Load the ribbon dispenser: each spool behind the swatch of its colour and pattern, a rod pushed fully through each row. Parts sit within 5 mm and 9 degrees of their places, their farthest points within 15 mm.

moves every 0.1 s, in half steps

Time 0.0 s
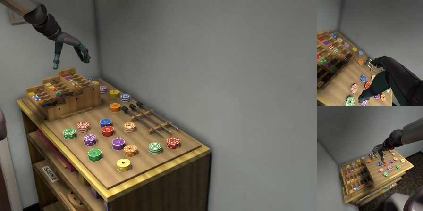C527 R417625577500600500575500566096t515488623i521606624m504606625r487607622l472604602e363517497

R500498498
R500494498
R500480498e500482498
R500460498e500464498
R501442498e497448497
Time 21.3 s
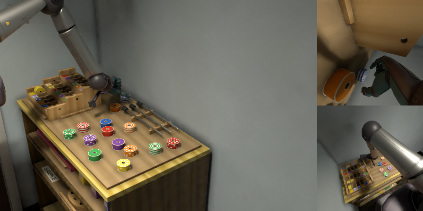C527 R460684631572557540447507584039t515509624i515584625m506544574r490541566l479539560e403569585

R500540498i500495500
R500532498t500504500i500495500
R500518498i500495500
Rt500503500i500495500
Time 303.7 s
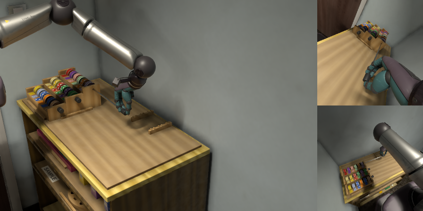C527 R467669565500600500436500577020t514524625i525560626m506558626r490542556l479539554e416575573

R470498536500508500500
R462498546500508500500
R456498556500508500500
R450498566
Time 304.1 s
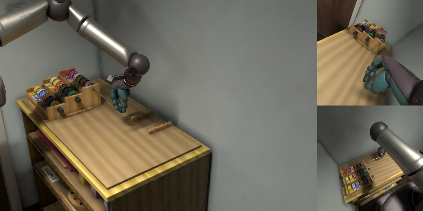C527 R462669571500600499439501579020t513523625i525559626m506558625r490542556l479539554e411573578

R445498571
R442498576
R442498576
R441498576
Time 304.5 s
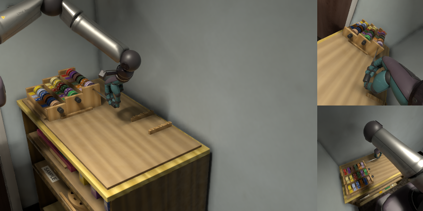C527 R455669581500600499440501580020t513523625i525558626m506558625r490542556l479539554e404570584

R441498576
R442496576
R442498576e447490534
R444498574
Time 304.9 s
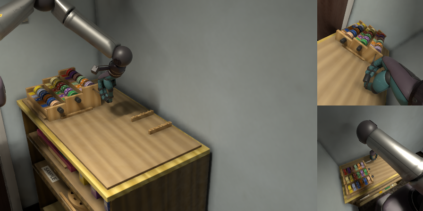C527 R446669592500600499440501580020t513523625i525558626m506558625r490542556l479539554e395567589

R445498571
R450498564
R454498557
R462498546
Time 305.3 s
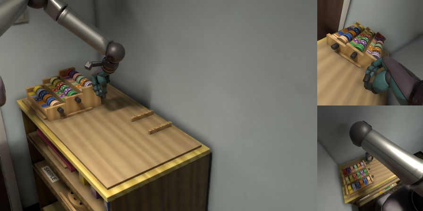C527 R439669602500600499440501580020t513523625i525558626m506558625r490542556l479539554e388565593

R470498536
R480498526
hold
hold
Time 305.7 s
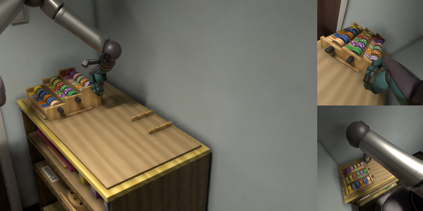C527 R436669607500600499440501580020t513523625i525558626m506558625r490542556l479539554e385565594

hold
hold
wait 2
R500496498515500511500t503516497i498494498m500495498l500499501
R502492493528500520500t501507499i499498499m500498499
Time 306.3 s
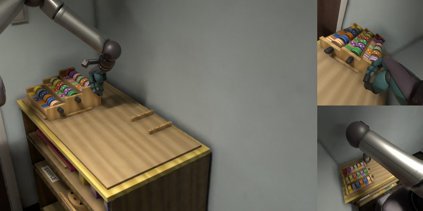C527 R436668607499600500440499580020t513523625i525558626m506558625r490542556l479538554e386565594

R503490489538500528500t500499500i500501500m500501500l500501500
R505488488543500531500t500497500i500503500m500503500l500501499
R504488491545500532500t500496500i500505500m500504500
R504490493545500532500t502492499i500514500m500514500r500500503l501500502
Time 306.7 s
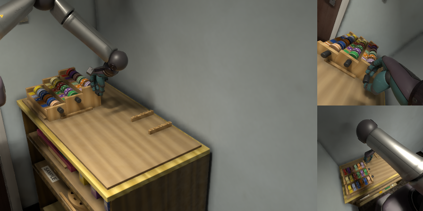C527 R436667607484596521442473577027t512519625i524561626m506561626r490542556l479539553e398567587

R498490500543500533500t503494499r500499504
R493492506541500531500t502497499r500498507l500501504e571532445
R486494518530500521500t501504500i499502500r499500504l500500503e546518462
R480496526t501508501r499500504l500500503
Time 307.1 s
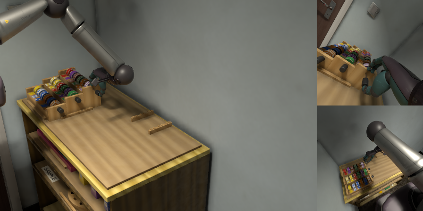C527 R435665608469586541449448569048t514510624i524573626m506573626r490541562l479539557e409571579

R473496533t501511500r500500502
R471498534t502514500r500500502
R476500527t502514499r500500502
R484500518t502515499
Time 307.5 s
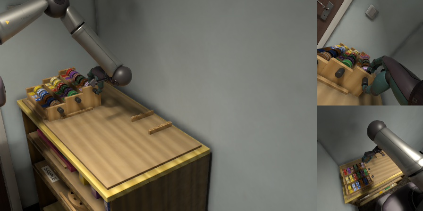C527 R432665612467584544450445567044t514514625i523573626m506573626r490541565l479539559e408571580

R491500506t502515499r500499501
R498498499t502515498
R499498496
Rt502514498
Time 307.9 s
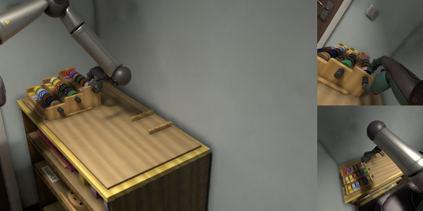C527 R431665613467584544450445567040t515518625i523573626m506573626r490540566l479539559e408571580

Rt502514498
hold
hold
R505496488t502501499i500511500m500511500
R515494476t502491500i500518500m500518500
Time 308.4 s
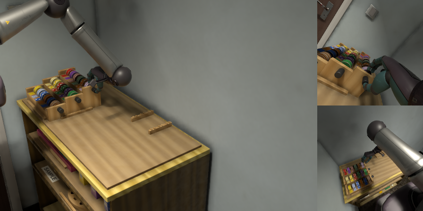C527 R431665612467583544450445567041t515519625i524576626m506576626r490540566l479539559e409571580

R524486463t501488500
R532476455t499487500e525488469
R535466450t499491500e532474455
R540460445e537464441
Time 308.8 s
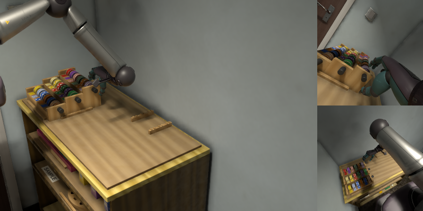C527 R436662606467583544450445567070t515506625i524591626m506591626r490540566l479539559e412569576

R544446429e540456428
R552434411e543446409
R550422395e542436393
R545420390e535434390
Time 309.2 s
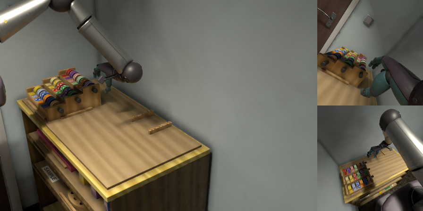C527 R444653594467584544450445567073t515503625i524591626m506591626r490540566l479539559e419561562

R534426397e525442401
R527436411e516452414
R518450432e510466434
R513464452e506476449
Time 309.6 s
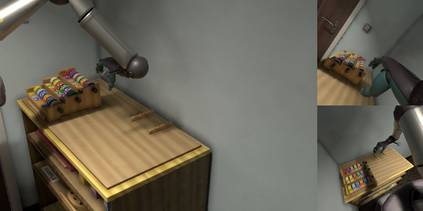C527 R449642579467584544450445567073t515503625i524591626m506591626r490540566l479539559e422552548

R507478471
R502488485
R501494494
hold
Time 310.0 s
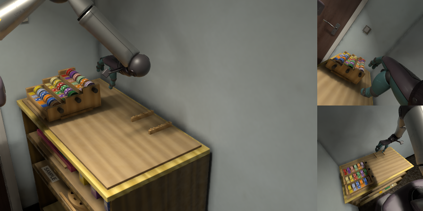C527 R450640576467584544450445567073t515503625i524591626m506591626r490540566l479539559e422550544

hold
hold
hold
hold
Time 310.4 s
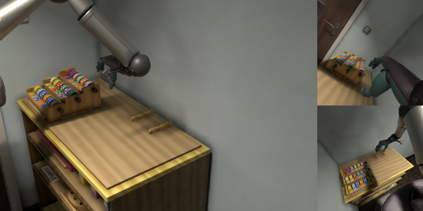C527 R450640575467584544450445567073t515503625i524591626m506591626r490540566l479539559e422550544

hold
hold
hold
hold
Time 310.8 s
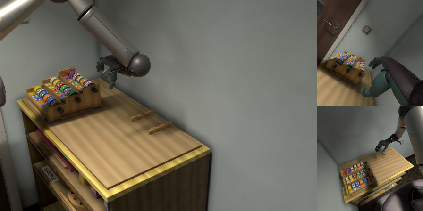C527 R450640575467584544450445567073t515503625i524591626m506591626r490540566l479539559e422550544

done
